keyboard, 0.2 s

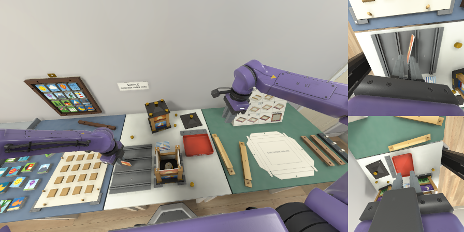R 242 397 351, 0 100 0, 9 0 -100, 22. L -275 592 231, 0 100 0, 18 0 98, 17. Base. Camera 700, 0 74 67, 100 0 0

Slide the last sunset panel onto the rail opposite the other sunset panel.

L> a10 f13 w8
